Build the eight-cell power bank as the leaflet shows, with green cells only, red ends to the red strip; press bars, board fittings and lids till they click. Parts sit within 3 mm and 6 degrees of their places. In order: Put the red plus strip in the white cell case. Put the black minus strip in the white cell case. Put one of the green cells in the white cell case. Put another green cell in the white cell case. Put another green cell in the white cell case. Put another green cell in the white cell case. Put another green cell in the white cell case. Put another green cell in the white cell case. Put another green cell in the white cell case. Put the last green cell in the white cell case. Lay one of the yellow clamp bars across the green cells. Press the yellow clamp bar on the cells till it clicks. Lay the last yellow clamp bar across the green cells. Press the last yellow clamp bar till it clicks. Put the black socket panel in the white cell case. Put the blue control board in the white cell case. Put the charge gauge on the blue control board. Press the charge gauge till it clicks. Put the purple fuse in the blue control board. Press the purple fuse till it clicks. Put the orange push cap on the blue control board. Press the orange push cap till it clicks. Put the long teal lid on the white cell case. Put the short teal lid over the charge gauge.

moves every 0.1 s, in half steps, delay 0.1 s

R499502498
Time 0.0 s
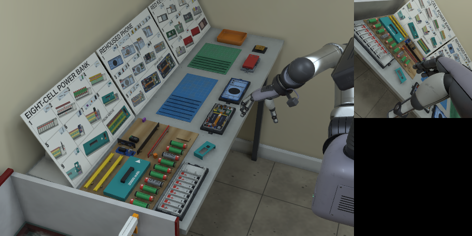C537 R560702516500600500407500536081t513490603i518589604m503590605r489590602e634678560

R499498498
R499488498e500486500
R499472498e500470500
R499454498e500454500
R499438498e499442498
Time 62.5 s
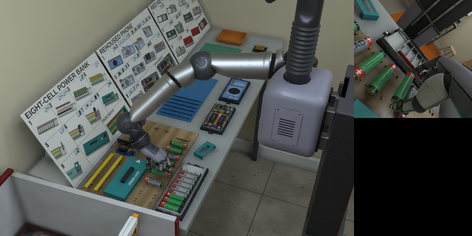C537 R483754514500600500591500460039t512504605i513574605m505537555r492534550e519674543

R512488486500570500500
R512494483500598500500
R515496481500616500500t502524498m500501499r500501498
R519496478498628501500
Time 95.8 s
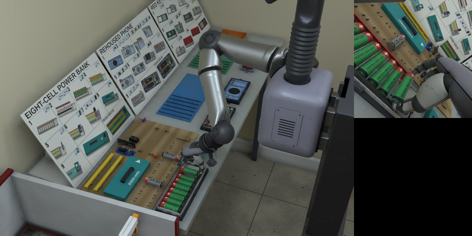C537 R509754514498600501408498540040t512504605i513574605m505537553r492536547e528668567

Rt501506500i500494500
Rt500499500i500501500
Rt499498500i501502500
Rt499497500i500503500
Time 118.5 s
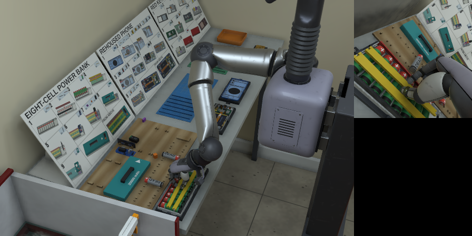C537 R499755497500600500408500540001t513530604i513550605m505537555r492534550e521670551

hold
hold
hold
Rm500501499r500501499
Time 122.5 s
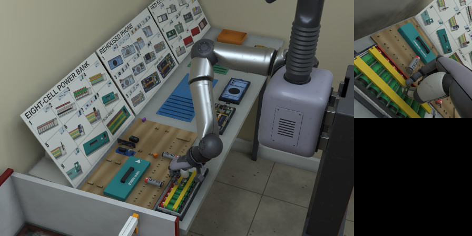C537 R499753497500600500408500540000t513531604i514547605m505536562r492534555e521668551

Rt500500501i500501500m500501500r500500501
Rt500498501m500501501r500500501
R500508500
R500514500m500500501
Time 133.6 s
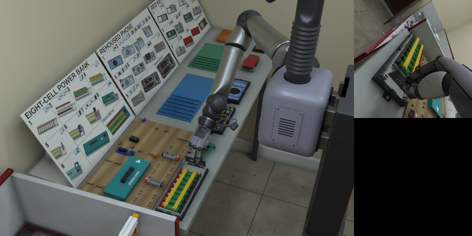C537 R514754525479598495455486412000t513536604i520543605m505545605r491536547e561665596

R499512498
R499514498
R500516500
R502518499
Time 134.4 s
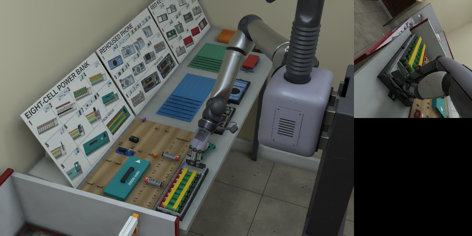C537 R514758526479598492456484412000t513536604i520543605m505545605r491536547e562669597

hold
Rt505531482i495483491m498483490
Rt502511496i498494498m499494497
Rt500499500i500501500m500501500
Rt500498500i500502500m500502500
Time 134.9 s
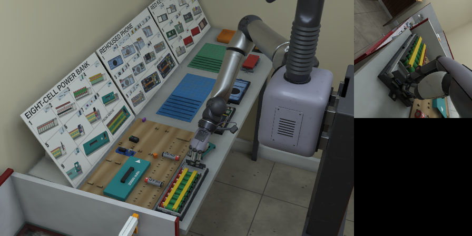C537 R514758526479598492456484412000t513535604i520544606m505545605r491536547e562669597

Rt500497500i500503500m500503500
Rt500497500i500504500m500504500
Rt500493500i500507500m500506500r500499504
Rt500494500m500504500r501498505
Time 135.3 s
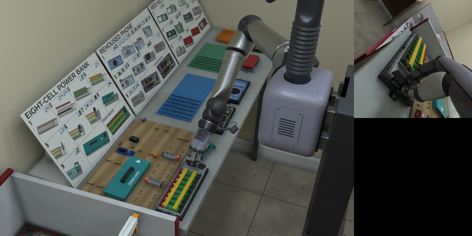C537 R514758526479598492456484412004t512532604i520548606m505549606r491536547e562669597

Rt500496500i500503500r501498506
Rr500499505
R499500498
R499490498r500500502
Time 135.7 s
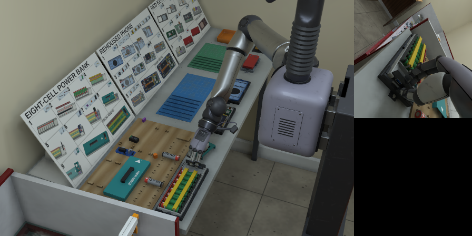C537 R514758526479598492456484412013t512527604i520552606m505552606r492534553e562669597

R499480498
R500470500r500500501
R500468500
R502476499
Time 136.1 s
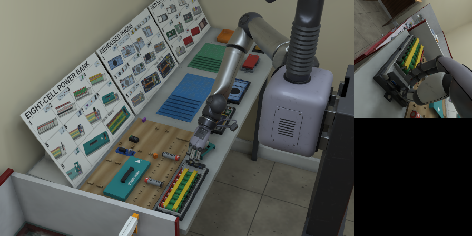C537 R514754526479597492455484412013t512527604i520552606m505552606r492534555e562667596

hold
hold
hold
R499500498
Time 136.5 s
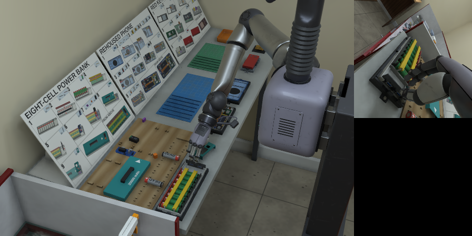C537 R514752526479598492456484412013t512527604i520552606m505552606r491534555e562664596

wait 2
Rt500496501i500506501m500497498
R500502500t500485502i498518502m499488487
Rt500472501i497529501m499485473
Rt501468498i495530497m500489465
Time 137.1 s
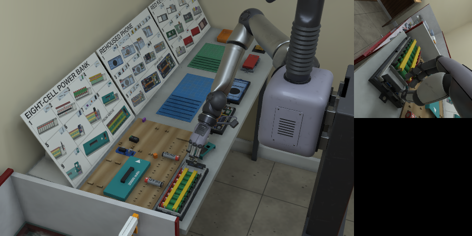C537 R514752526479598492456484412022t512519606i520563608m505544598r491534555e562663596

Rt500476497i495520496m501496474
Ri495510497m501499485
hold
Rm500500495
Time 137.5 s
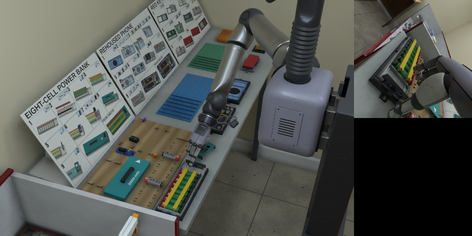C537 R514752526479598492456484412059t512491604i514588604m505536566r491534555e562663596

R499500498
R490494503
R473488508500506500500t500507501i500491502
R445486517502532496500t500511501i500483502
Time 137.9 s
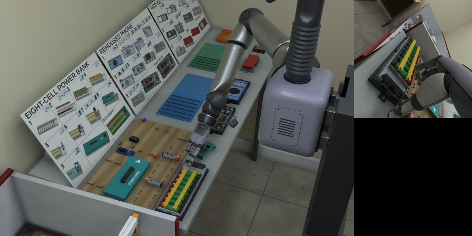C537 R513751526479597492455484412060t512490603i513589604m505537562r491534555e562663596

R415490524503562490500t500515501
R388494535503584488500t500512500i500489500e458506481
R370498541500594487500t500511500i500497500e445512474
R361500545498598487500t500505500i500497500e437516467
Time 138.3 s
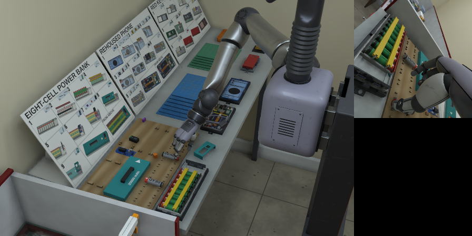C537 R500749530483598500430487430036t512506605i513571606m505537562r491534555e558662594

R357500546496600488500t500504500i500497500e426512456
R355500547495600486500t501517498i501482498m500500498r500500499e422508446
R355500547493600488500t500502500i500498500m500500501r501500500e416512436
R355502547492604489500t502519496i502481496m500500499r500500499e414520427
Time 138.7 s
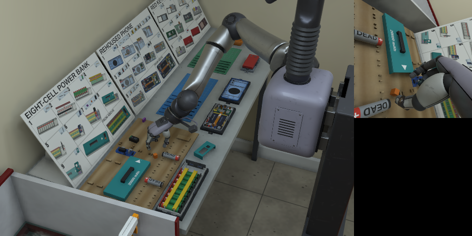C537 R478750538492600505403493476020t513517604i513562605m505537561r491534555e547663588

R359504546490604490500t500493500i500507500m500500501r500500501
R379516539490588493500
R402526529492568496500i499512501
R435538520494542499500
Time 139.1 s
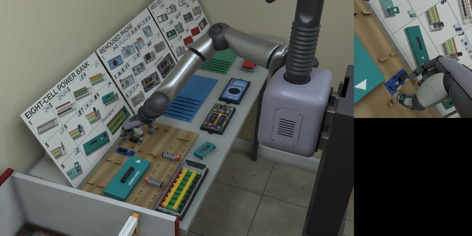C537 R457751545500600501404499528023t513515604i513565605m505537562r492534556e534667576

R464542512
R484534505
hold
hold
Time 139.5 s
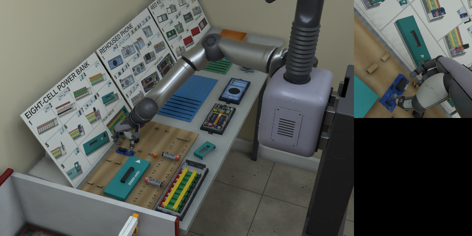C537 R451756547500600499409500541028t513511604i513567605m505537562r492534556e529673570

hold
hold
hold
R502512499
R500522500
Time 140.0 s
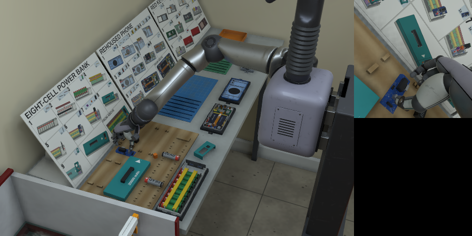C537 R450757547500600500409500541028t513511604i513567605m505537562r492534556e529673569

R500526500
R500524500
R502518499
hold
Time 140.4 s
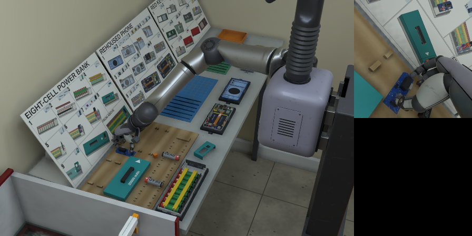C537 R450760548500600500409500541028t513511604i513567605m505537562r492534556e528675568

hold
Ri500496500
Ri500495500
hold
Rt500504500i500498500
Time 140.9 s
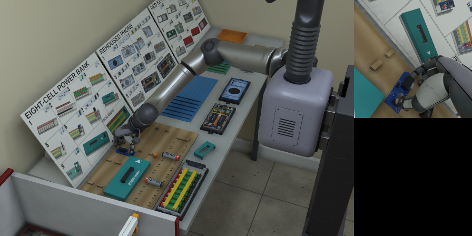C537 R451761547500600500409500541027t513511604i513565605m505537562r492534556e528676568

Rt500510500i500495500m500500498r500500498
Rt501515499i501491499m500500497
R500500500t501513499r500500497
R500492500t501512498i501488498m500500497
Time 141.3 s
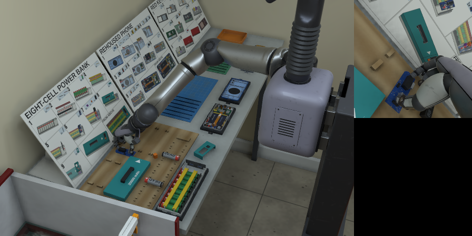C537 R451761547500600500409500541025t513514604i513566605m505537560r492534554e528676568

R502478499i501487498m500500497r500500498
R509458496r500500498
R526444488m500500497r500500498
R556448475e525456536
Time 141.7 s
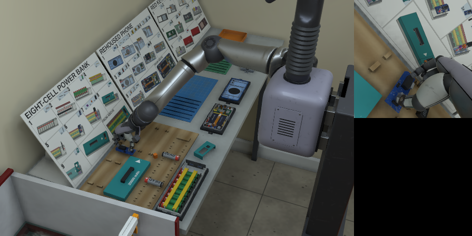C537 R451757547500600500409500541025t513514604i513565605m505537557r492534552e529674569

R588462461m500500498r500500498e531460541
R612480453m500500498r500500498e533468540
R623490447e528480534
R629498445m500501498r500501498e526486528
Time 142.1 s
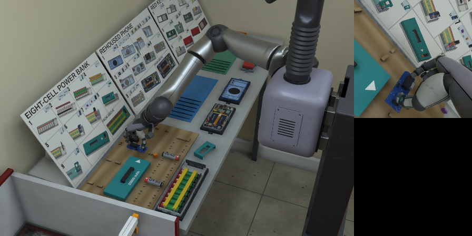C537 R464751541499600500409500541025t513514604i513565605m505537554r492534549e533667575

R629500442e522492526
R630502444e516498518
R629500445e509504508
R628502443502498499500r500501499e501510502
